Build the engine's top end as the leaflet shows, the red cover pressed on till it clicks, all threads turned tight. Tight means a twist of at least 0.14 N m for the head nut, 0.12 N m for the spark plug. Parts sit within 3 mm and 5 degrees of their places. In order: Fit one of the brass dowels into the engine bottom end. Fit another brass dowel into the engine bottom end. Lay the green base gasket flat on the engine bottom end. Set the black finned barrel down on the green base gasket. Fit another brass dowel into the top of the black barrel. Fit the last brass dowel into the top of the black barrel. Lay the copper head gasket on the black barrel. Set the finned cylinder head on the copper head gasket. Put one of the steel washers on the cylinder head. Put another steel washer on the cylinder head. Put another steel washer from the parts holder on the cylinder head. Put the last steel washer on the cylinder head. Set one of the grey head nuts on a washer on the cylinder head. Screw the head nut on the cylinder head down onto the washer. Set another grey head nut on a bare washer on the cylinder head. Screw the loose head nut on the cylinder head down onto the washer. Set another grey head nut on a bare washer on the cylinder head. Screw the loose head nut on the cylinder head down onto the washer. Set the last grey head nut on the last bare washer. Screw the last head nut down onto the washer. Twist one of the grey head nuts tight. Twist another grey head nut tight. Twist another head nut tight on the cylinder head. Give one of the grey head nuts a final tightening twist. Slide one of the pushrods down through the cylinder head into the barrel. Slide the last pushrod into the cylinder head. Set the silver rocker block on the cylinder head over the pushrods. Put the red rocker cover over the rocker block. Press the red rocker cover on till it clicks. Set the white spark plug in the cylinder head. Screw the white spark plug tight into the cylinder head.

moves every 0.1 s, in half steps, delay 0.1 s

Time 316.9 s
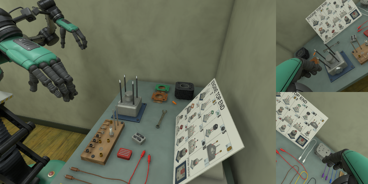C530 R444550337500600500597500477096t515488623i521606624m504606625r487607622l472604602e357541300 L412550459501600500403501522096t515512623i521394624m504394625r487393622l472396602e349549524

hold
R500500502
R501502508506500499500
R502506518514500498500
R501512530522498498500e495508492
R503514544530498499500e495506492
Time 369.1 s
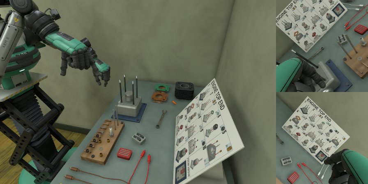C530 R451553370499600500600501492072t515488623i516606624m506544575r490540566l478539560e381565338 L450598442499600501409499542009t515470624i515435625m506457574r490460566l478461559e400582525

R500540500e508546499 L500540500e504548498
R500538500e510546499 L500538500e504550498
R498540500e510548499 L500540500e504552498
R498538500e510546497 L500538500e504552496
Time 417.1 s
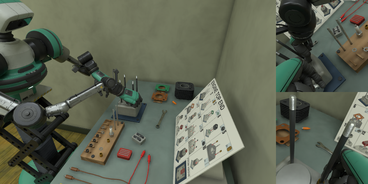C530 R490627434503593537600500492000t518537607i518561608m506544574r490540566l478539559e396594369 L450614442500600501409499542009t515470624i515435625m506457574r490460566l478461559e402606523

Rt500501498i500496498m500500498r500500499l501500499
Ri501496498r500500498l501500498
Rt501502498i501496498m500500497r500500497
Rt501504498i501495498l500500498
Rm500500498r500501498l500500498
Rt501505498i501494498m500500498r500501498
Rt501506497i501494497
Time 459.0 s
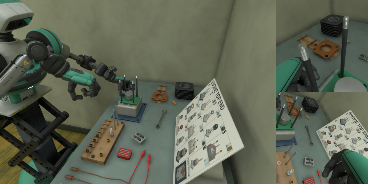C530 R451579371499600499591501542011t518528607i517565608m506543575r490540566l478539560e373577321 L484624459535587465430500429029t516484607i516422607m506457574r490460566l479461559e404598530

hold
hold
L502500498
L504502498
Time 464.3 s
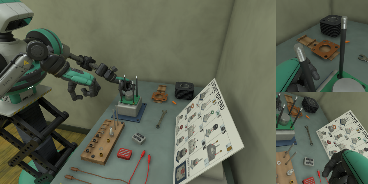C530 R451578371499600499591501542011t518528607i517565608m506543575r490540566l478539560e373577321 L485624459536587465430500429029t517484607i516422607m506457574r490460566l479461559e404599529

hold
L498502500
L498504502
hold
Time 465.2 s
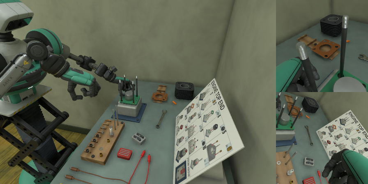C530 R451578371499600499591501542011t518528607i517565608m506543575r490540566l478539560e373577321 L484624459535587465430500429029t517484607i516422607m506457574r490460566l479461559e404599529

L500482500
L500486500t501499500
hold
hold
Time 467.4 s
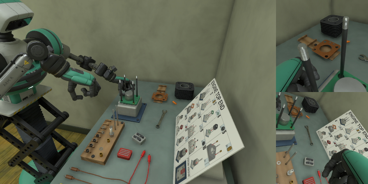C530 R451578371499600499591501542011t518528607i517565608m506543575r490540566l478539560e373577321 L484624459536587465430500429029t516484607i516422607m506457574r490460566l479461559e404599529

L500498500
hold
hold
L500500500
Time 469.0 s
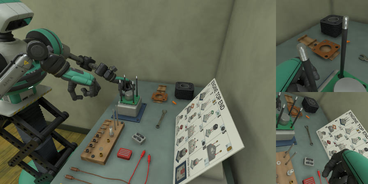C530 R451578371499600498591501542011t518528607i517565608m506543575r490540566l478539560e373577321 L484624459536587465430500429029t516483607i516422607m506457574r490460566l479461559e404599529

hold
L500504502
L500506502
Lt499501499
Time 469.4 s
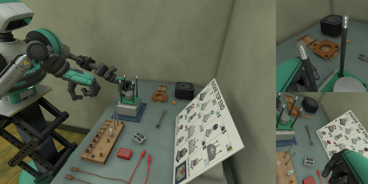C530 R451578371499600499591501542011t518528607i517565608m506543575r490540566l478539560e373577321 L484624459536587465430500429029t517483607i516422607m506457574r490460566l479461559e404599529

L500500500
L500492500t497501499
L500484500t497501500
L500480500t499501500
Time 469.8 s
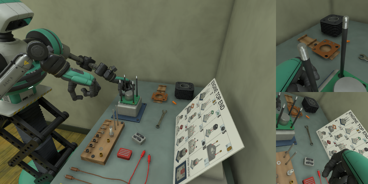C530 R451579371499600499591501542011t518528607i517565608m506543575r490540566l478539560e373577321 L484623459535587465430500429029t516483607i516422607m506457574r490460566l479461559e404599529

L500486500t501500500
Lt501500500
hold
hold
hold
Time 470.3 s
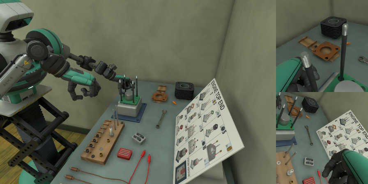C530 R451578371499600499591501542011t518528607i517565608m506543575r490540566l478539560e373577321 L484621459536587465430500429029t516484607i516422607m506457574r490460566l479461559e404599529

L478502504
L461508508
L465518508
L483526506
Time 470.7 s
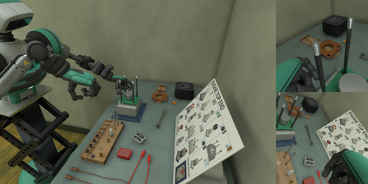C530 R451578371499600499591501542011t518528607i517565608m506543575r490540566l478539560e373577321 L479622460536587465430500429029t516484607i516422607m506457574r490460566l479461559e402599531

L494522501
L502510500
hold
L502498500
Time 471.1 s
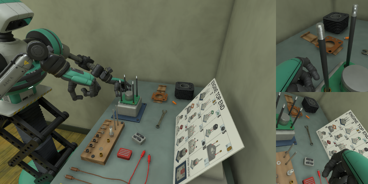C530 R451578371499600499591501542011t518528607i517565608m506543575r490540566l478539560e373577321 L478626461536587465430500429029t516484607i516422607m506457574r490460566l479461559e400599532

L502498500
L504498500
L504500500
L504500500
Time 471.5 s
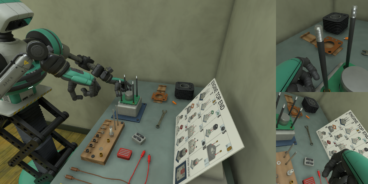C530 R451578371499600498591501542011t518528607i517565608m506543575r490540566l478539560e373577321 L479626460536587465430500429029t516484607i516422607m506457574r490460566l479461559e400599532

hold
L502500502
L502500502
L504498500
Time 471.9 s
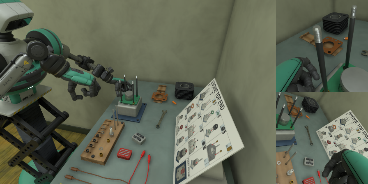C530 R451578371499600499591501542011t518528607i517565608m506543575r490540566l478539560e373577321 L479626461536587465430500429029t516484607i516422607m506457574r490460566l479461559e401599532

hold
L500498500
L494490501t501500500e503492506
L490480501
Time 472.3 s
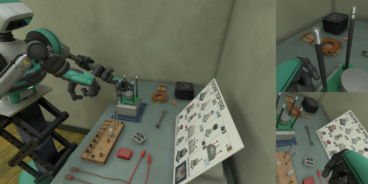C530 R451578371499600499591501542011t518528607i517565608m506543575r490540566l478539560e373577321 L480626461536587465430500429030t515484607i516422607m506457574r490460566l479461559e401599531

L492476501t501500500
L496478500
L500486500
hold
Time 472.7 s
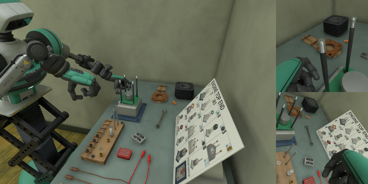C530 R451578371499600499591501542011t518528607i517565608m506543575r490540566l478539560e373577321 L478621461536587465430501429030t516484607i516422607m506457574r490460566l479461559e402598532

hold
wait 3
L504500500
L510500497
L512500497
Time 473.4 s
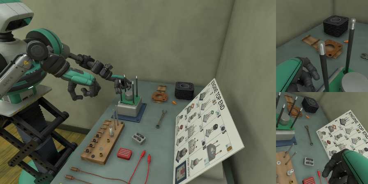C530 R451578371499600499591501542011t518528607i517565608m506543575r490540566l478539560e373577321 L479621461536587465430500429030t516484607i516422607m506457574r490460566l479461559e402598532

L511500495
L510500497
L510500497
L512500497
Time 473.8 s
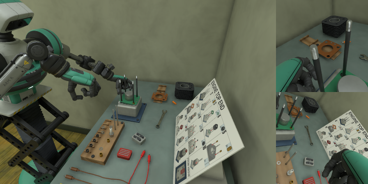C530 R451578371499600498591501542011t518528607i517565608m506543575r490540566l478539560e373577321 L481621460536587465430500429030t516484607i516422607m506457574r490460566l479461559e403599530

L512500497
L508502497
L502506498500500498500
L500508500
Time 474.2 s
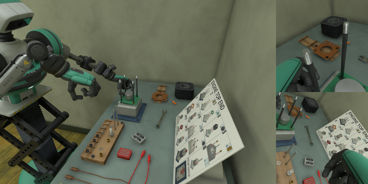C530 R451578371499600498591501542011t518528607i517565608m506543575r490540566l478539560e373577321 L483622459536587465430500429030t516484607i516422607m506457574r490460566l479461559e404599529

L498508500
L498508500
L500508500
L500508500
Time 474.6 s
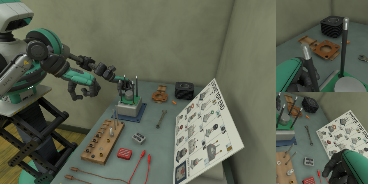C530 R451578371499600498591501542011t518528607i517565608m506543575r490540566l478539560e373577321 L483623459536586465430501429030t516484607i516422607m506457574r490460566l479461559e403600529

L500508500
L500510500t499500500
L500498500
hold
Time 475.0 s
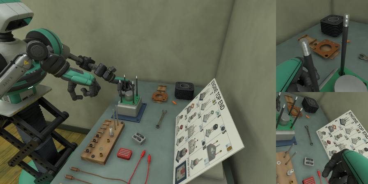C530 R451578371499600499591501542011t518528607i517565608m506543575r490540566l478539560e373577321 L483624459536586465430501429029t517483607i516422607m506457574r490460566l479461559e403600529

hold
hold
hold
hold
L494480503500506500500
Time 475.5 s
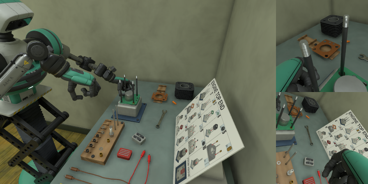C530 R451578371499600499591501542011t518528607i517565608m506543575r490540566l478539560e373577321 L483624459536586465430501429029t516484607i516422607m506457574r490460566l479461559e403600529

L487458506500514500500
L477440509500524500500
L471432511500530500500
L471430513500536500500
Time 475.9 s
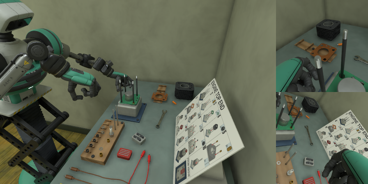C530 R451578371499600499591501542011t518528607i517565608m506543575r490540566l478539560e374577321 L480615460532586461422501438029t516484607i516422607m506457574r490460566l479461559e402596533

L477434513500538502500
L489444511500538502500e485436544
L505456510500538502500
L525470507500538500500
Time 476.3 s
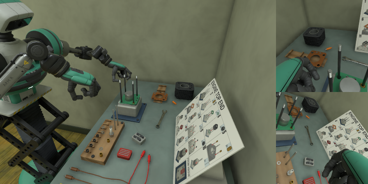C530 R451578371499600499591501542011t518528607i517565608m506543575r490540566l478539560e373577321 L476602462520587455408501461029t516484607i516422607m506457574r490460566l479461559e399584544

L541480508500536500500
L557494506498536500500
L567506503498536500500
L568520497500536500500
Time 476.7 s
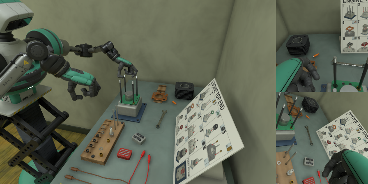C530 R451578371499600498591501542011t518528607i517565608m506543575r490540566l478539560e373577321 L485599463507587451401500487029t516484607i516422607m506457574r490460566l479461559e400580545

L563532487500536500500
L549552470500536500500
L532570458500532498500
L515576456500526498500
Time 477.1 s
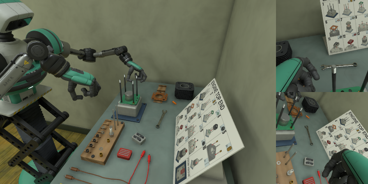C530 R451578371499600498591501542011t518528607i517565608m506543575r490540566l478539560e374577321 L496607459493587450401500513029t516484607i516422607m506457574r490460566l479461559e407586537

L506570465502518500500
L502556480502510500500
L499540492
L498524498500502500500
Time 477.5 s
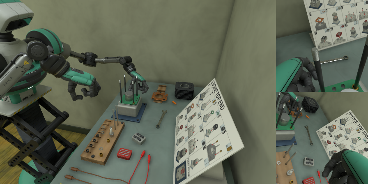C530 R451578371499600498591501542011t518528607i517565608m506543575r490540566l478539560e373577321 L497620453488587452403500525029t516484607i516422607m506457574r490460566l479461559e410592530

hold
hold
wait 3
L500502500
L500506500
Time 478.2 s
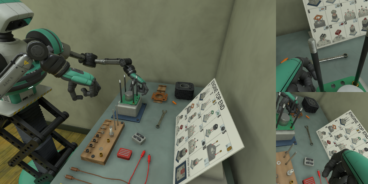C530 R451578371499600499591501542011t518528607i517565608m506543575r490540566l478539560e373577321 L497622453487587452403500525029t516484607i516422607m506457574r490460566l479461559e409593529

L500510500
L500510500
L500512500
L500512500
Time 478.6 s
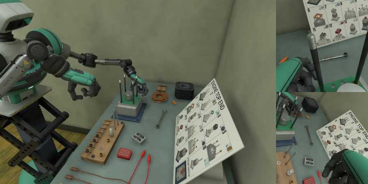C530 R451578371499600499591501542011t518528607i517565608m506543575r490540566l478539560e373577321 L497624453487587452403500525029t516484607i516422607m506457574r490460566l479461559e409594529

L498510500
L498498500
hold
hold
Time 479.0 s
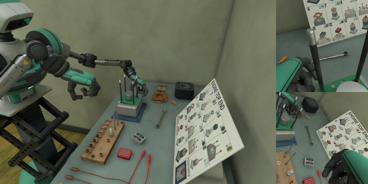C530 R451578371499600498591501542011t518528607i517565608m506543575r490540566l478539560e373577321 L497625453487587452403500525029t516483607i516422607m506457574r490460566l479461559e409594529

L500500500
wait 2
L500502500
hold
L500496500
L500488500
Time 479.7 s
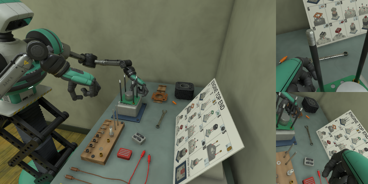C530 R451578371499600498591501542011t518528607i517565608m506543575r490540566l478539560e373577321 L497625453487587452403500525029t516484607i516422607m506457574r490460566l479461559e409594529

L500482500
L500482500
hold
hold
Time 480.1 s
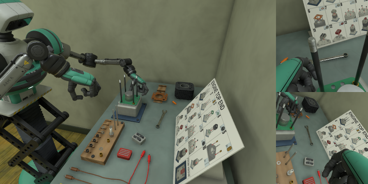C530 R451578371499600499591501542011t518528607i517565608m506543575r490540566l478539560e374577321 L497622453487587452403500525029t516484607i516422607m506457574r490460566l479461559e409593529

hold
L500498500
hold
L498486502500498500500
L497466506500494498500
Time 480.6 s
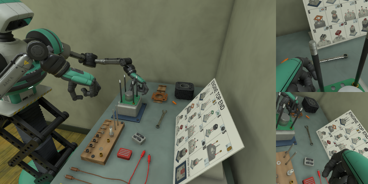C530 R451578371499600499591501542011t518528607i517565608m506543575r490540566l478539560e373577321 L497622453487587452403500525029t516484607i516422607m506457574r490460566l479461559e409593529

L496442519500484498500
L494426533500474500500
L493418545500466500500
L489418547500462500500
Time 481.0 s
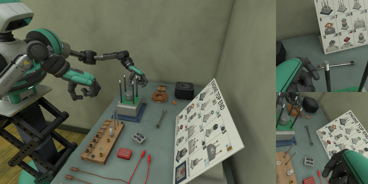C530 R451578371499600499591501542011t518528607i517565608m506543575r490540566l478539560e374577321 L497609458495587451401501511029t516484607i516422607m506457574r490460566l479461559e408590533

L481424544500462500500
L468430540500462500500
L449452528500464500500
L428482508500464502500
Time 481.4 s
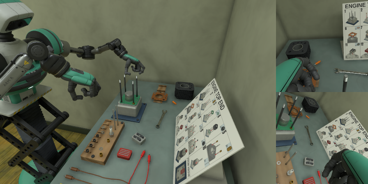C530 R451578371499600499591501542011t518528607i517565608m506543575r490540566l478539560e373577321 L492593467510587451401501483029t516484607i516422607m506457574r490460566l479461559e404582541

L428512490498464502500
L447530480500464502500
L467542475500464502500
L481548474500464500500
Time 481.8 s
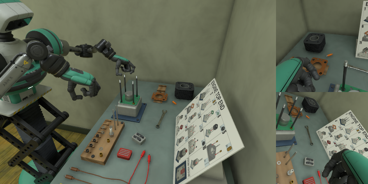C530 R451578371499600499591501542011t518528607i517565608m506543575r490540566l478539560e373577321 L480596466521587455409501458029t516484607i516422607m506457574r490460566l479461559e400581545

L485564477500464500500e514546464
L488582483500464500500e508548465
L491592487500468500500
L493588493500476500500
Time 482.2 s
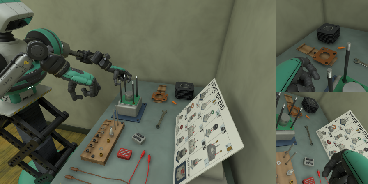C530 R451578371499600498591501542011t518528607i517565608m506543575r490540566l478539560e373577321 L478611462533586462423501436029t516484607i516422607m506457574r490460566l479461559e402590538

L498572496500486500500
L498554498500492500500
L498532500
L500514500
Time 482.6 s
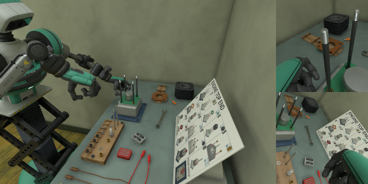C530 R451578371499600498591501542011t518528607i517565608m506543575r490540566l478539560e374577321 L477625461536586465430501429029t516484607i516422607m506457574r490460566l479461559e400598534

hold
hold
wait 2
L502498500
L506498497
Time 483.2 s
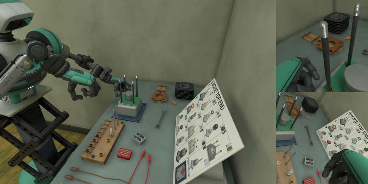C530 R451578371499600499591501542011t518528607i517565608m506543575r490540566l478539560e374577321 L478626461536586465430501429029t516484607i516422607m506457574r490460566l479461559e400598533

L508498497
L508500497
L506500499
L504500500
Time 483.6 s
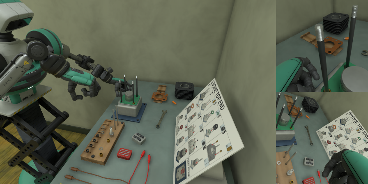C530 R451578371499600499591501542011t518528607i517565608m506543575r490540566l478539560e374577321 L479626460536586465430501429029t516484607i516422607m506457574r490460566l479461559e401599532

L502498502
L502498502
L502500502
L504500502
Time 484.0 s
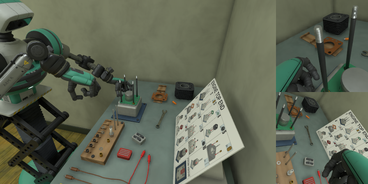C530 R451578371499600498591501542011t518528607i517565608m506543575r490540566l478539560e374577321 L480626461536586465430501429029t516484607i516422607m506457574r490460566l479461559e401599532

hold
L502500502
L502500502t501500500
hold
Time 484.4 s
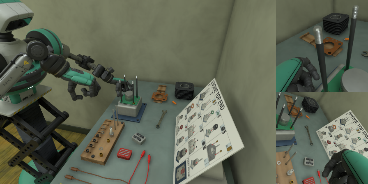C530 R451578371499600499591501542011t518528607i517565608m506543575r490540566l478539560e374577321 L480626461536586465430501429030t515484607i516422607m506457574r490460566l479461559e401599532

hold
L502500500
hold
Lt501499500
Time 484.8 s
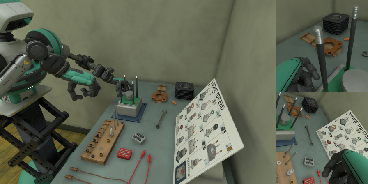C530 R451578371499600499591501542011t518528607i517565608m506543575r490540566l478539560e373577321 L480626461536586465430501429030t515484607i516422607m506457574r490460566l479461559e401599532

hold
hold
L500502502
L500504502
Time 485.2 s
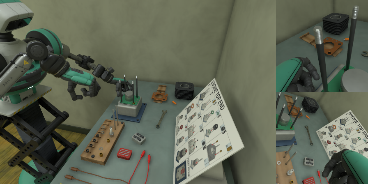C530 R451578371499600499591501542011t518528607i517565608m506543575r490540566l478539560e373577321 L480626461536586465430501429029t515484607i516422607m506457574r490460566l479461559e401599532

L498506502t502500499
L494504501
L490502503
L488500503
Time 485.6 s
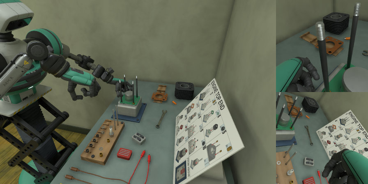C530 R451578371499600499591501542011t518528607i517565608m506543575r490540566l478539560e374577321 L480627461536586465430501429029t517483607i516422607m506457574r490460566l479461559e400599533

L486490504t499501500e501488510
L486478504
L490472501502502500500
L496476500
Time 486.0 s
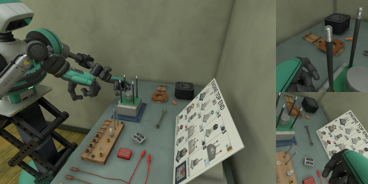C530 R451578371499600499591501542011t518528607i517565608m506543575r490540566l478539560e374577321 L477624462537586465430501429029t517483607i516422607m506457574r490460566l479461559e400597535

L498486500
L500494500
hold
hold
hold
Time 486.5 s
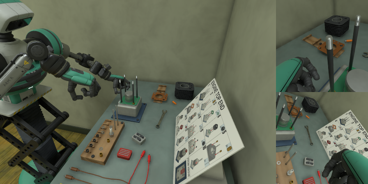C530 R451578371499600499591501542011t518528607i517565608m506543575r490540566l478539560e374577321 L477622462536587466429501429029t516484607i516422607m506457574r490460566l479461559e401596535

Lt500502504i500497506m500500504r500501501
Lt503509512i500488514m499498521r500502512l501501504
Lt500518516i502478516m498477542r499492538l501499526
Lt498524512i504477510m498445545r496459554l497476546
Lt499519505i505486503m499446529r498435542l492442540
